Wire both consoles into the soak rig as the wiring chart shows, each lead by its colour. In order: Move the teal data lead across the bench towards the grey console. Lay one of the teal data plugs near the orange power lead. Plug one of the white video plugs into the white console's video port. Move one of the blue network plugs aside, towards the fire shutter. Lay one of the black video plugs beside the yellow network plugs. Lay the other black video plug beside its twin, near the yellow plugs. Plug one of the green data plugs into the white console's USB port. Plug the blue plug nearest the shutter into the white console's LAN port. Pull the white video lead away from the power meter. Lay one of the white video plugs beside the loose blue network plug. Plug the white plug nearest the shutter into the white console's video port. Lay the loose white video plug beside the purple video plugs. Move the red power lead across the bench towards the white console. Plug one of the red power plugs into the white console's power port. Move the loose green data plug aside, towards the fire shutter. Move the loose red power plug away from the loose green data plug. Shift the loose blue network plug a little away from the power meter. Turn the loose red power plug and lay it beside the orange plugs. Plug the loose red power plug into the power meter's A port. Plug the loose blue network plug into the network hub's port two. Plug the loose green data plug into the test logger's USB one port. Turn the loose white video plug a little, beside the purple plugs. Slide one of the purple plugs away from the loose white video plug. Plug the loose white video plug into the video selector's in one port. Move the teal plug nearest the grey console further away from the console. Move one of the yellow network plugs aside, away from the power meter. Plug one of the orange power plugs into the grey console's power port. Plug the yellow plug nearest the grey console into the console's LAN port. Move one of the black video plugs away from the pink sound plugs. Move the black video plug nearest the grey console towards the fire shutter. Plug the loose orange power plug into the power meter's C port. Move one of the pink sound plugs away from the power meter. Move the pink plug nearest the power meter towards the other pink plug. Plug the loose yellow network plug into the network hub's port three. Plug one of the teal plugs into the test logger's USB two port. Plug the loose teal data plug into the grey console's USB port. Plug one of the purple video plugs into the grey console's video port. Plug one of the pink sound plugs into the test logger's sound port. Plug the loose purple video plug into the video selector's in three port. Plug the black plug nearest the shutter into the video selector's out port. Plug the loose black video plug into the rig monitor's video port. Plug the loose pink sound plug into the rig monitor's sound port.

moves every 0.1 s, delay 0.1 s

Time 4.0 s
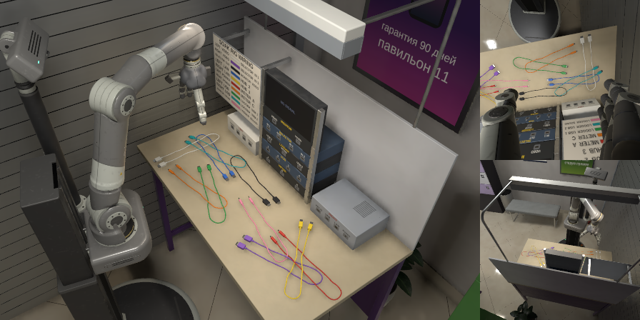C543 R457741582500600500466500594152t500408676i530590678m500590678r470590678e411672494

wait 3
Re500496500
Re500492500
R500501500e500490500
Re500490500
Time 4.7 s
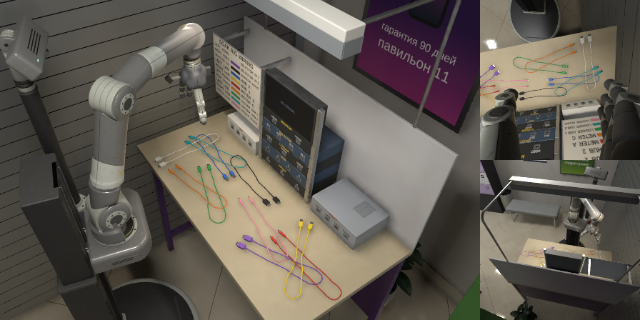C543 R457741582500600500466500594152t500408676i530590678m500590678r470590678e411670494

Re500489500
Re501487500
Re501485500
Re501483500
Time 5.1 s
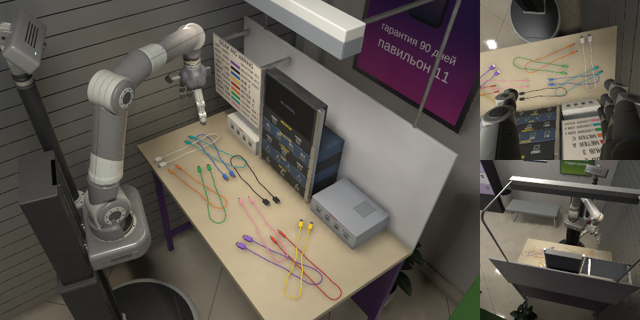C543 R457741582500600500466500594152t500408676i530590678m500590678r470590678e411665495

Re501482501
Re502481501
Re502481501
Re503481501
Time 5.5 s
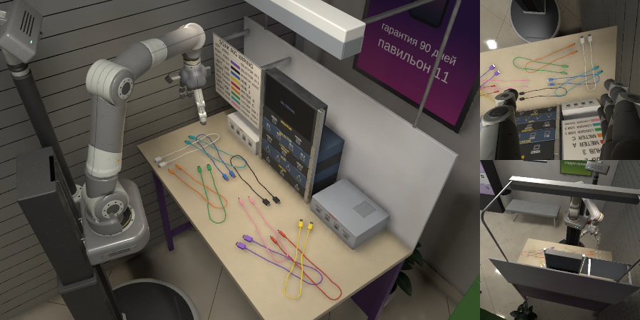C543 R457741582500600500466500594152t500408676i530590678m500590678r470590678e412658495

Re503481502
Re503481502
Re503481502
Re504481503
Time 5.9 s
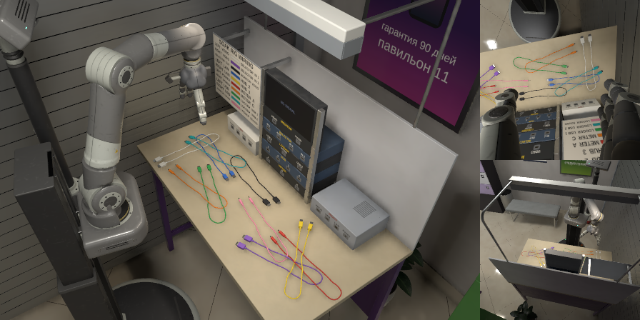C543 R457741582500600500466500594152t500408676i530590678m500590678r470590678e414649496

Re504481503
Re504482503
Re505482503
Re505482504
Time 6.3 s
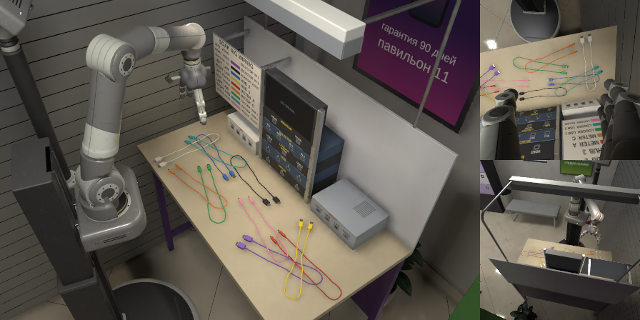C543 R457741582500600500466500594152t500408676i530590678m500590678r470590678e416641498

Re505482504
Re505482504
Re506482504
Re506482505
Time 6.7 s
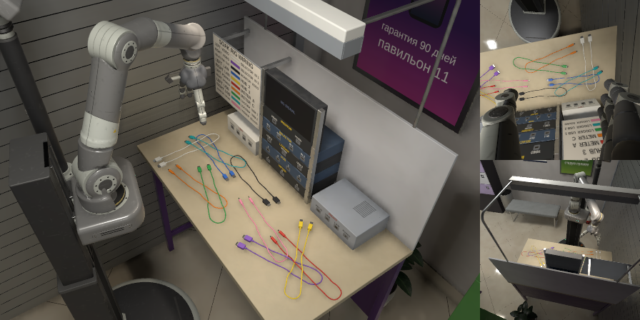C543 R457741582500600500466500594152t500408676i530590678m500590678r470590678e418633500

Re505485504
Re504488503
R500499499e503491502
Re503492502
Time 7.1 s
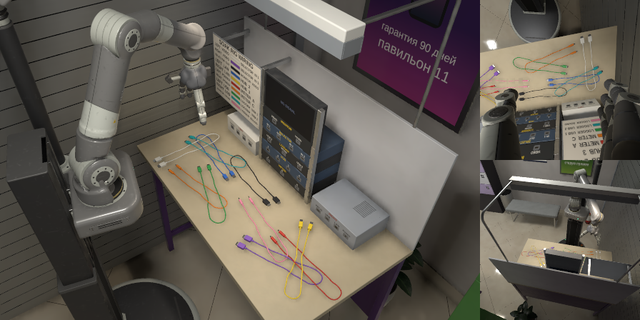C543 R457741582500600500466500594152t500408676i530590678m500590678r470590678e421627502

hold
Re501495501
R500499500
hold
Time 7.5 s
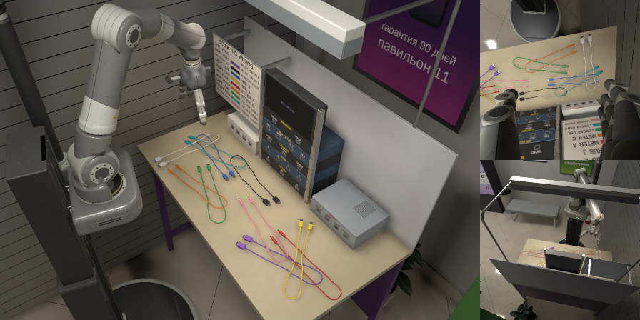C543 R457741582500600500466500594152t500408676i530590678m500590678r470590678e422624503

hold
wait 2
Ri500505498r500505498
Ri500516492r500516492
Ri500522488r500522488
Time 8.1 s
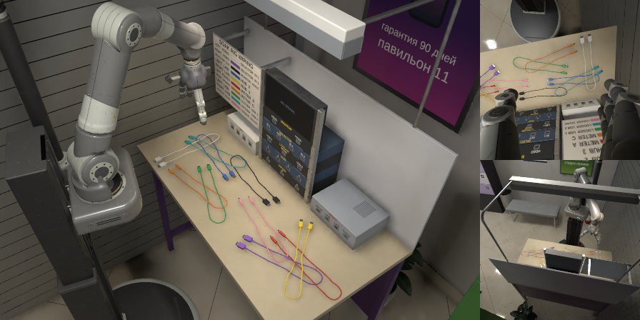C543 R457741582500600500466500594152t500408676i530591678m500590678r470591678e422624503

Ri500522486r500522486
Ri500516489r500516489
Ri500512491r500512491
Ri500508494r500508494
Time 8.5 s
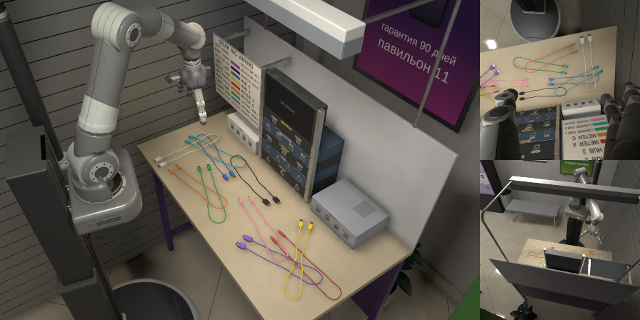C543 R457741582500600500466500594152t500407676i530616664m500590678r470616664e422624503

Ri500505496r500505496
R500501500t500503500m500497500
R498506503t500512500m500489500
R497511506m500489500
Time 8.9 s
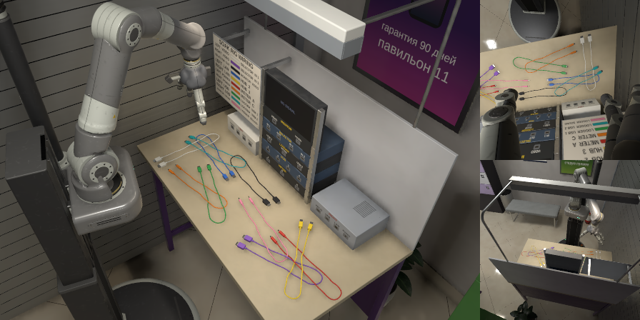C543 R457741582500600500466500594152t500408676i530624657m500589678r470624657e422624503

R498508505t500510499m500490499
Rt500508499m500490499
R500500500t500507500m500489500
Rt500507500m500488500
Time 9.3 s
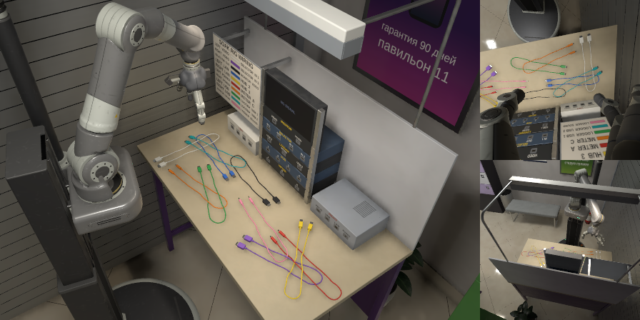C543 R456744584500600500466500594129t500422676i530624657m500574678r470624657e423625505

Rt500507500m500488500
Rt500507500m500488500
R499501501500501500500t500508500m500488500
R499503503501502500500t500508499m500488500
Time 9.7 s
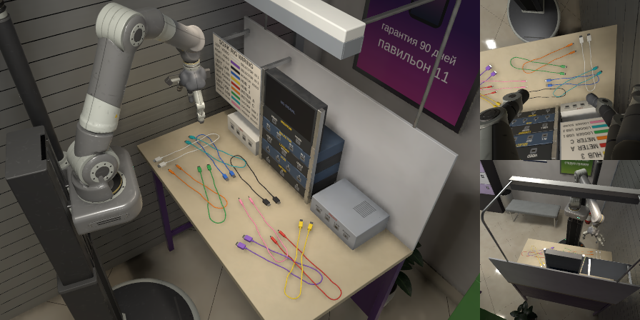C543 R456745584500600500466500594106t500430676i530624657m500559678r470624657e424625505

R499505505502504500500t500509500m500488496
R498507507502505500500t500509500m500488490
R497509509503506500500t500510500m500487483
R496511511504508500500t500510500m500488487
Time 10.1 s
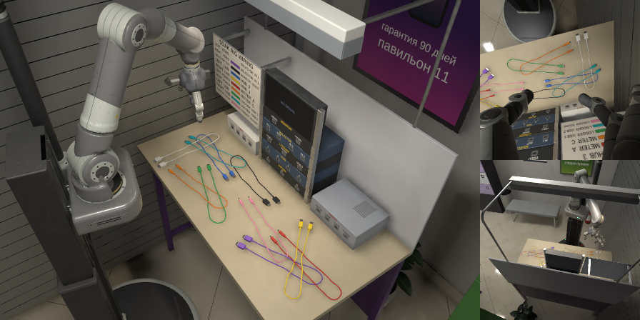C543 R455747586500600502471498596081t500439676i530624657m500543673r470624657e424626506

R495513513504509500500t500510500m500489493
R495514514505510501500t500511493m500490498
R495515515506511501500t500512488
R494517516506513501500t500511484m500494499
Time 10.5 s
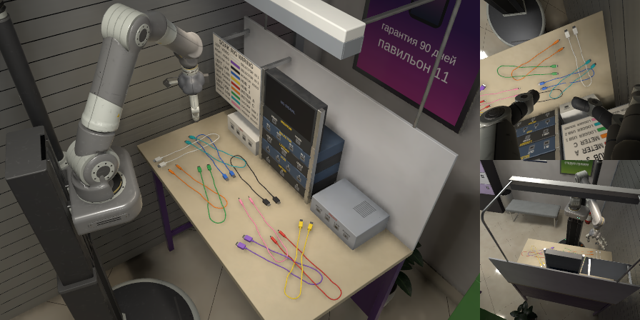C543 R453752592500600508484492598054t500451675i530624657m500528661r470624657e426628510

R493518518506514502500t500512487m500495499
R492519519507515502500t500509493m500496500
R492520519507516502500t500507497
R491520519508516503500t500506500
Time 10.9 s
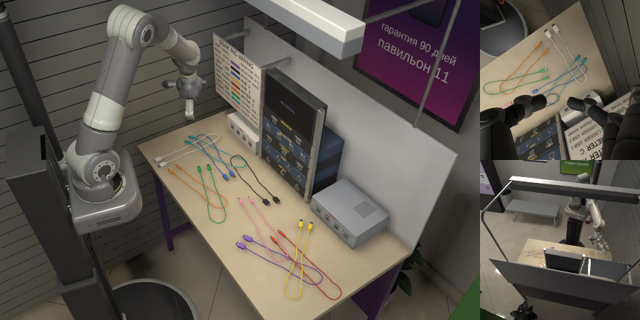C543 R450761600500599517506483598032t500467658i530624657m500522660r470624657e427631515

R490520519508517503500t500505501
R491521519508519504500t500506501
R490521519508519504500t500505500
R490521518509519505500t500501499m500498499
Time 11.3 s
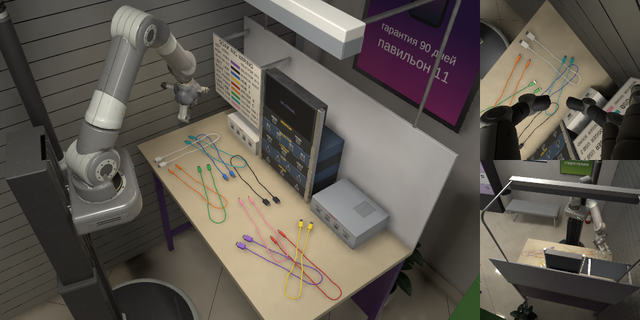C543 R446770609501596527534474591025t500473658i530624657m500521660r470624657e427634522

R490520517509520505500t500503498i500497503m500493497r500497503
R491520516509520505500t500500499i500500499m500499500r500500499
R490520515509520506500t500502501m500502501
R491519514509520506500i500502498r500502498
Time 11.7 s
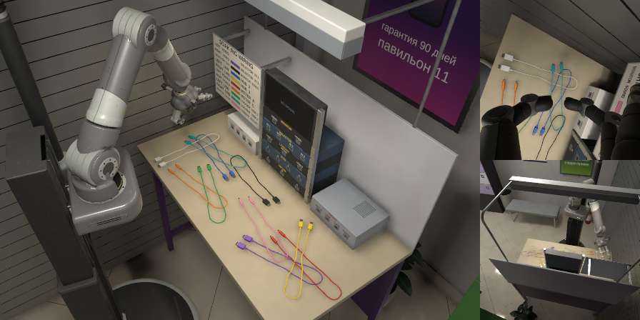C543 R442779617503592538561468572018t500476657i530624658m500517659r470623658e425639530

R493517513509519506500i500503497r500503497
R492517511509518506500i500503497r500503497
R493516510509518506500i500505496r500505496e495511516
R494515509509517507500e492510516
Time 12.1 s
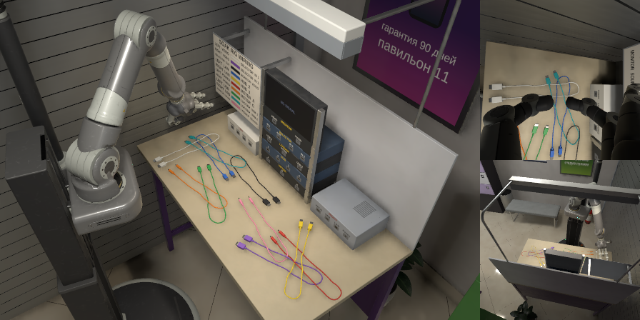C543 R439787623507587548582468546020t500477658i530620661m500520660r470620661e424644537

R493513508509516507500i500505496r500505496e492511515
R494512506508516506500i500503497e492511514
R496511505508514506500i500501499r500501499e492510513
R496510504508513506500e492510512
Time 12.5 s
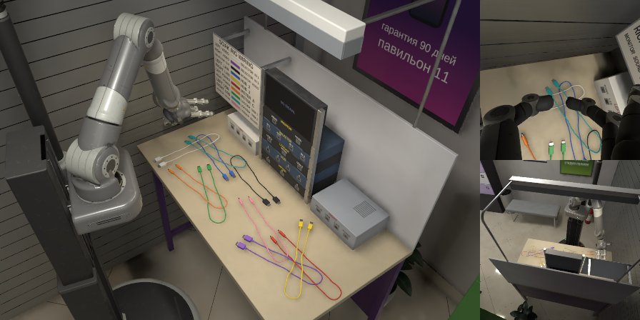C543 R436793627512582556594473520020t500477658i530624657m500520660r470624657e421649544

R496509503508512505500e492510511
R497507503507511505500e491509511
R497506502506509505500e492508510
R497505502506508504500e493508508
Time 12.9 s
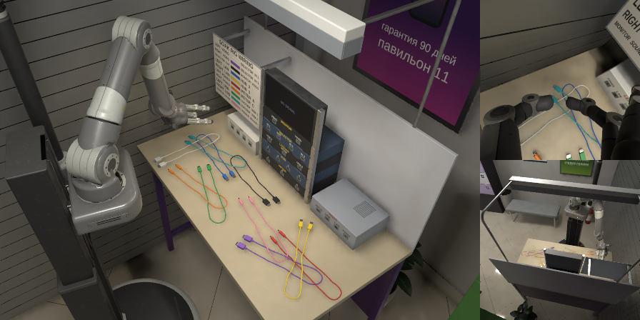C543 R435797629516576563598480499020t500477658i530625657m500520660r470625657e417653549

R498505501506507503500e494507507
R498504500505506503500e494506507
R498503500504505503500e495505505
R499502500503504502500
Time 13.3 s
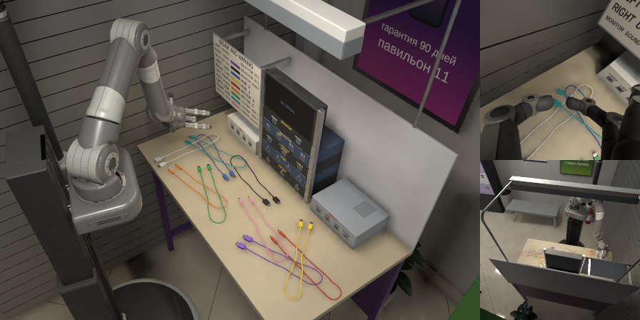C543 R434799630519572567598487486020t500477658i530625657m500520660r470625657e415656552

R499502500502503501500
R499501501501502501500
Re497501502
hold
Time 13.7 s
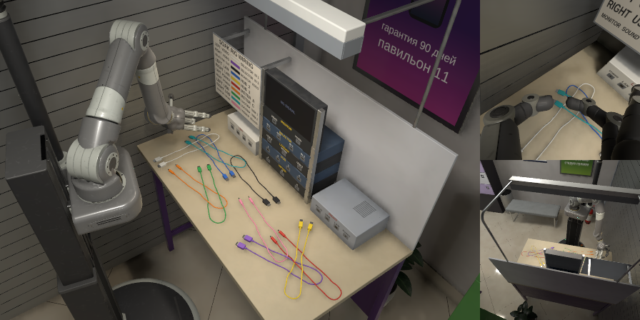C543 R433800630520570568598490481020t500477658i530625657m500520660r470625657e414657553

hold
hold
hold
R503499501499497500500
R505499502498493500500
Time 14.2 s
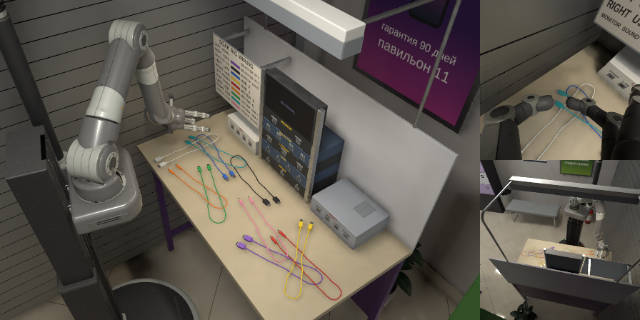C543 R433800630520570568598490481020t500477658i530625657m500520660r470625657e413657553

R505501502496489501500
R504504501494485501500
R503505500493483500500
R502506500493482500500
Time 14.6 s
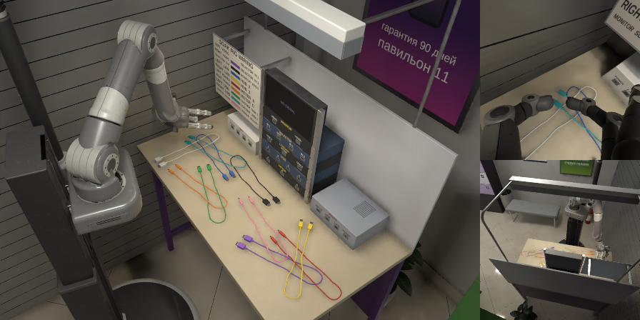C543 R435801631510574566599490497020t500477658i530625657m500520660r470625657e422657550

R501507501493482500500
R502508501493482499500
R502509500493482499500
R502510501493482498500
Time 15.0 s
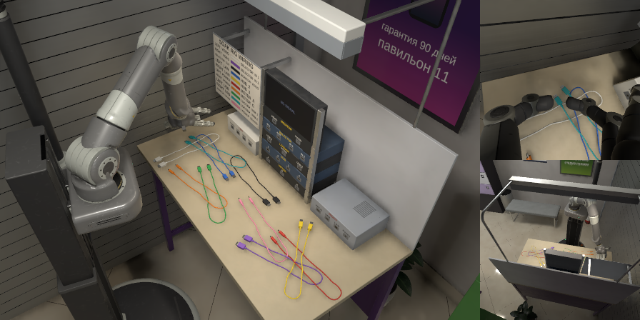C543 R435804631494581558596489525020t500477658i530625657m500520660r470625657e438661545

R503511501493482498500
R502512502494482497500
R503513502495483497500
R501515501494483497500
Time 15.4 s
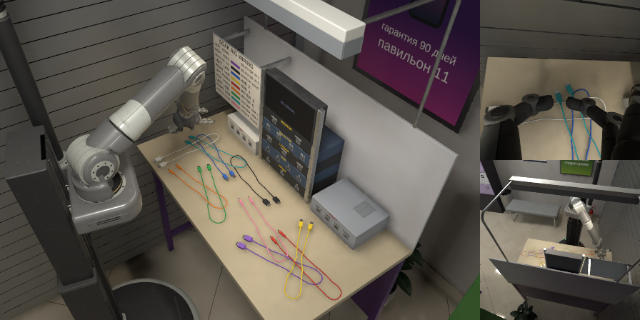C543 R436809632483587546585489551020t500477658i530625657m500520660r470625657e459675536

R500519501494484497500
R500522501496485497500e508532503
R499524501498490497500e503527506
R500524500499496498500
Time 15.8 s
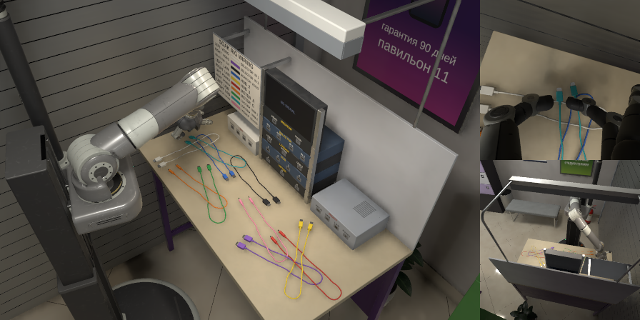C543 R436818632478591534569490572020t500477658i530625657m500520660r470625657e467691534

R499515500
R500504500500500500500
hold
hold
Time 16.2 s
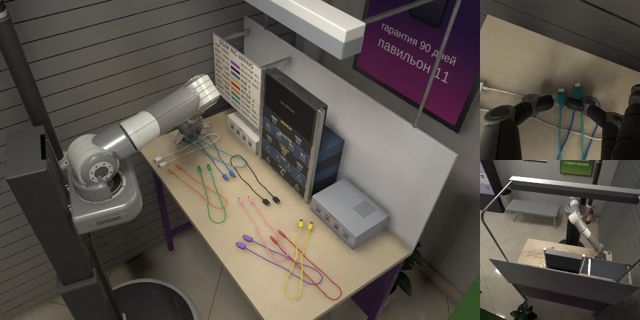C543 R436824632478592532566490574020t500477658i530625657m500520660r470625657e467697536

R500500500
R501502501
R502504501500501500500
R502505501499502500500
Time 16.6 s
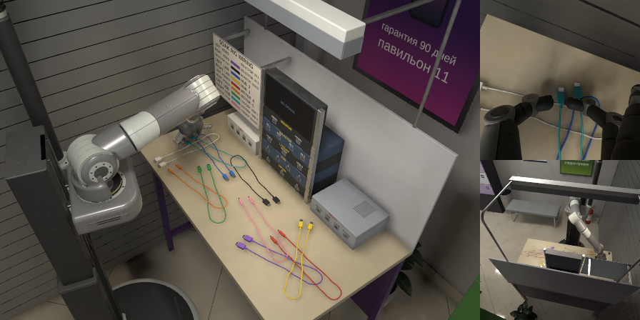C543 R436825632478592532566490574020t500477658i530625657m500520660r470625657e467697536

R503505501499502500500
R503504501500502500500
R502504501
R501505500
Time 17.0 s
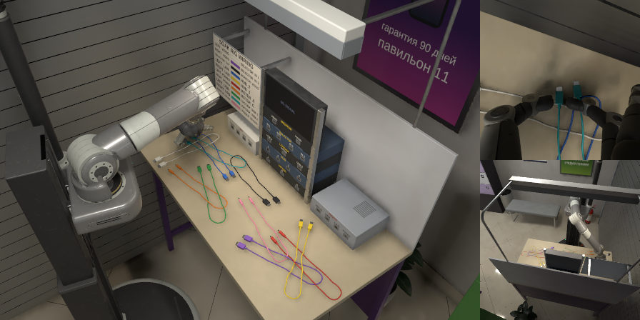C543 R437827633479592532568491573020t500477658i530625657m500520660r470625657e466698537

R500506500
R500506500
R500505500
R499504500
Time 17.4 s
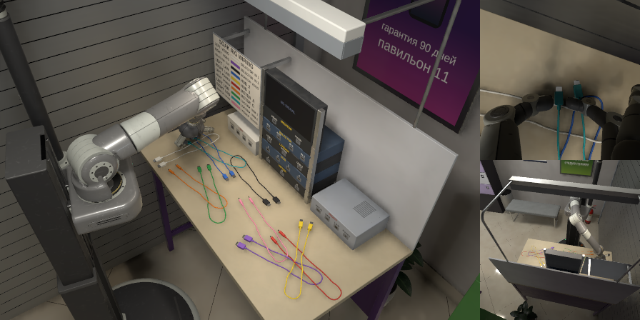C543 R438829633479592532568490572020t500477658i530625657m500520660r470625657e466700538

R499504500
R500504500
R500504499
R500504499
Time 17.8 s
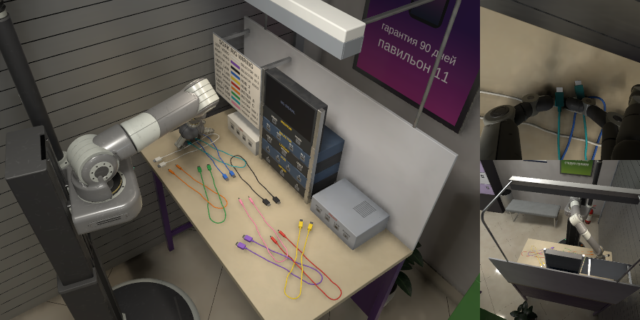C543 R437831633479592532568490572020t500477658i530625657m500520660r470625657e466702538

R500504500
R500505500
R500500500
hold
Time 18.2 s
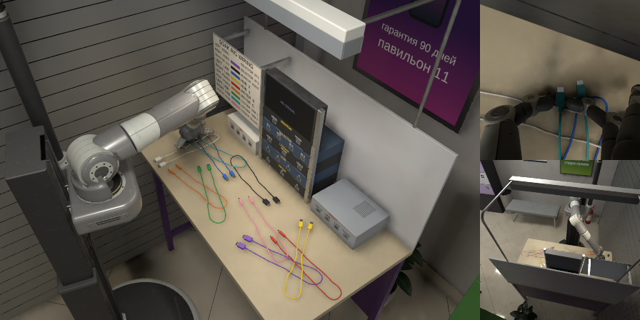C543 R437832633479592532568490572019t500478657i530625657m500520660r470625657e466703538

hold
hold
hold
hold
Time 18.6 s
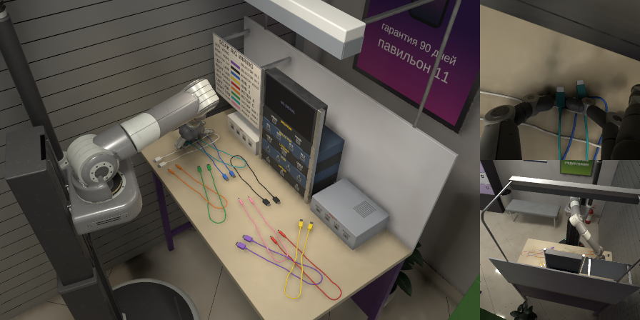C543 R437832633479592532568490572019t500478658i530625657m500520660r470625657e466702538

hold
R501500500500501500500
R501500501
R501501501t500499500
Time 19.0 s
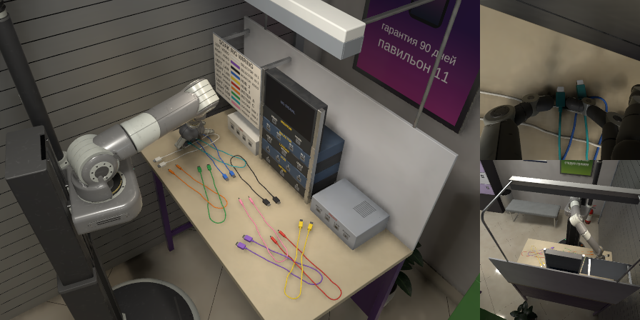C543 R437832633479592532569491572019t500478658i530625657m500520660r470625657e466702538

R501502500500500499500
hold
hold
Rt500503501m500497500
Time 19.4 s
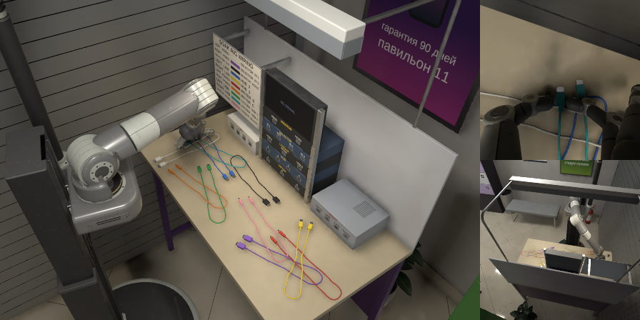C543 R438832633480592532569490572020t500477657i530625657m500520660r470625657e465702539

Rt500504501m500495500
Rt500504501m500495500
Rt500504500m500495500
Rt500501500m500499500
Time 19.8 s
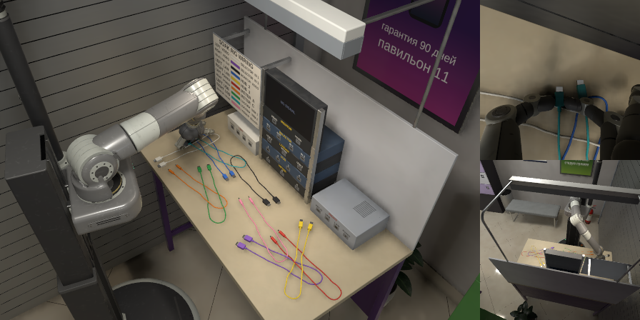C543 R438832633479592532569490572013t500480658i530625657m500517660r470625657e465702539

Rt500501499i500499501m500497498r500499501
Rt500503498i500495504m500493496r500495504
Ri500493506r500493506
Ri500493506r500493506
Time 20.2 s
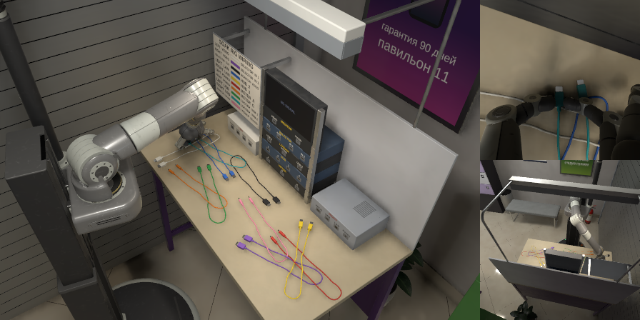C543 R438832633480592532569490572011t500481657i530623658m500515660r470623658e465702539

Ri500492506r500492506
R500501500t500503499i500492506m500495498r500492506
Ri500492506r500492506
Ri500492505r500492506
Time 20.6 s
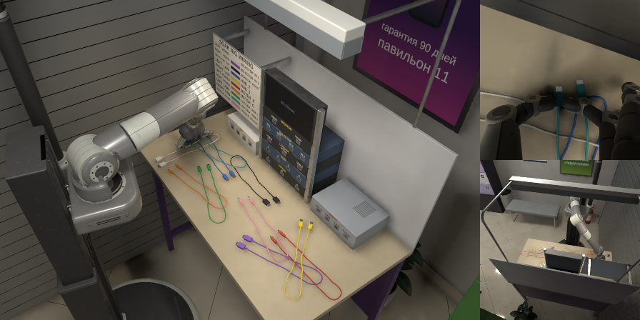C543 R438832633480592533569490572010t500480657i530613666m500514659r470618663e465701539

hold
R499496499501500502500t500505498i500499501m500493497r500492506
R499485499503500505500i500498501m500492497
R500473499506500508500t500506497i500499500m500492496r500493505
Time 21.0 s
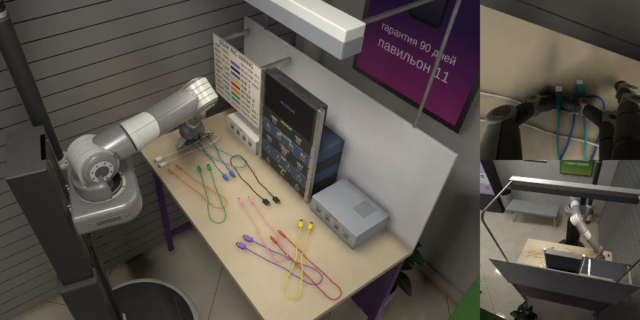C543 R438832633480592534569489572009t500481658i530607671m500513659r470615665e465701539

R501464499509501511500t500507497i500503498m500490495r500497502
R501459499511502513500i500507495r500498501
R502456500512503514500t500508496m500489494r500498501
R504453500512504513500i500502498r500497502
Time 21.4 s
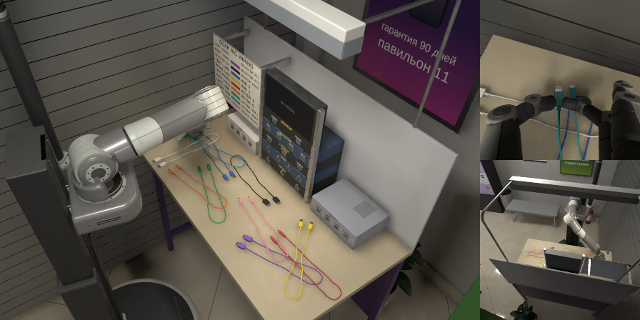C543 R438817633468583545572490569009t500481658i530607671m500513660r470608670e476700524

R505452499512506512500i500495503r500495503e521513454
R506452499511507512500i500492504
R508452498511509510500
R509452498510510509500i500495503r500498501
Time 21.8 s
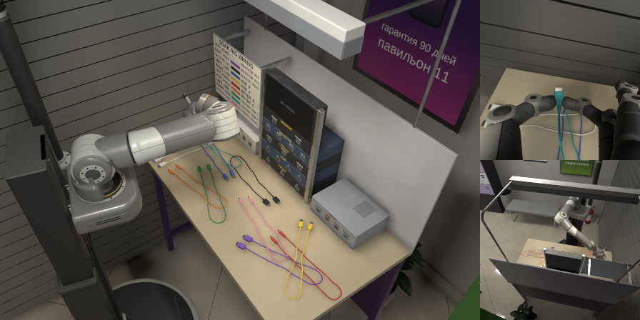C543 R440796633459568561579492561009t500481658i530604672m500513660r470603673e485703505

R509451499510511508500i500494503
R510452498509512507500
R511453497509513506500i500497501r500498501
R511453497509513505500i500498501
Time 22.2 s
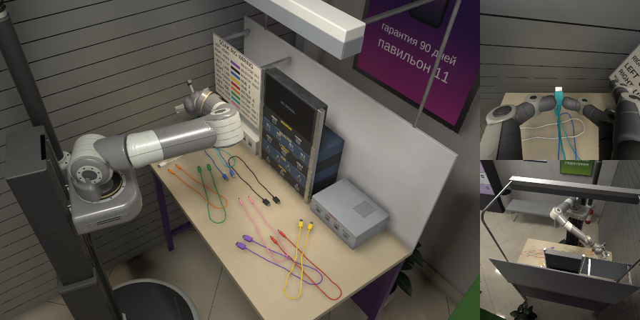C543 R444774633465554577589494545009t500481658i530597676m500513660r470602674e487695492

R511453497508514504500
R511453496508515503500
R511453495508515503500
R512453494507515502500e475450494
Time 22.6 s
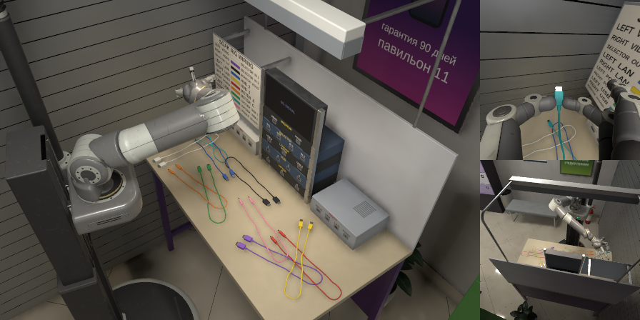C543 R450753631480542589597495524009t500481658i530595677m500513660r470600674e481675486

R513453494507515501500e471450496
R512454494507515501500e468453496
R512454494507516501500
R513453493507516500500
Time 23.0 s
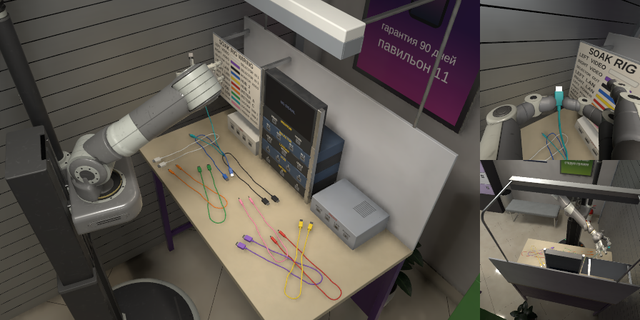C543 R456732629500532595600497501009t500481658i530595677m500513660r470600674e469653483

R513453492507516499500
R513454492506517499500
R512454492506517499500
R512453491506517498500
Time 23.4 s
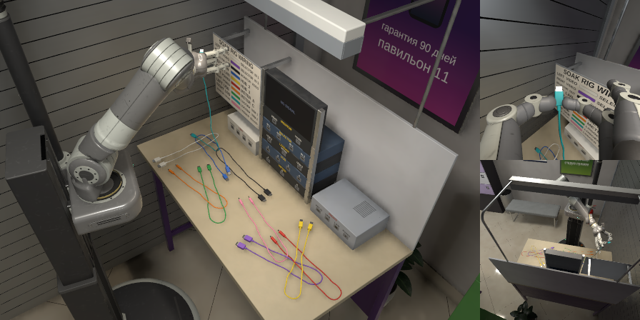C543 R462711625524523594597498476009t500481658i530595677m500514660r470600674e451635481

R513454490505518498500
R514454489505518498500
R512455490505518498500
R513455489504518498500
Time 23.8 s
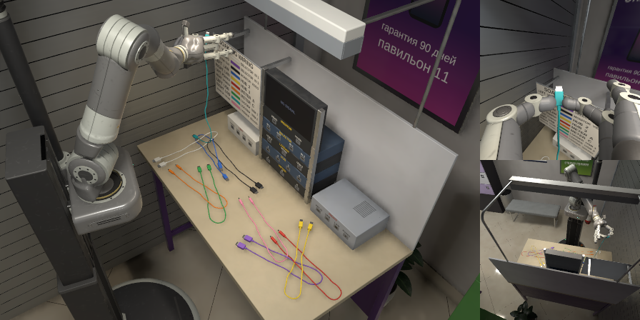C543 R469691620548515587588498452009t500481658i530595677m500514660r470600674e426621482

R513456488503518497500
R513456486503518497500
R513457485503518497500
R514459485503518498500
